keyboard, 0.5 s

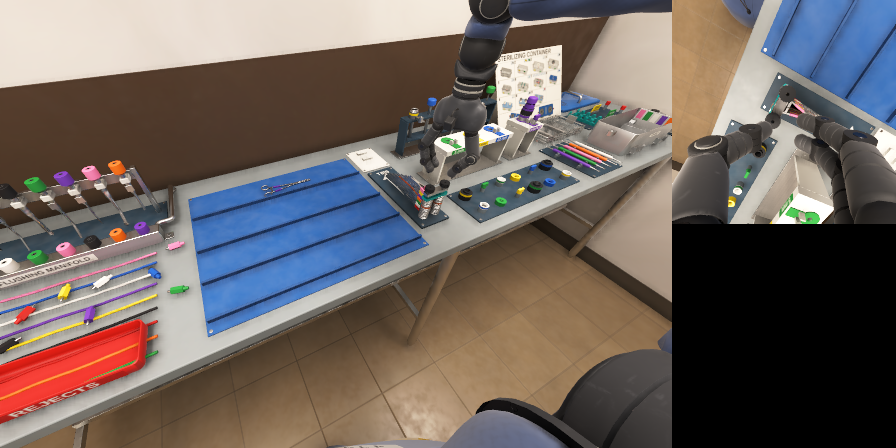R 276 383 604, 0 100 1, -77 -1 64, 30, tips 0 -27 177, 15 26 178, -15 25 178. Base. Head -14 44. Camera 537, 0 70 71, 100 0 0

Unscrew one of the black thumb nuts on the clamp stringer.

> d13 f5 s9 e47
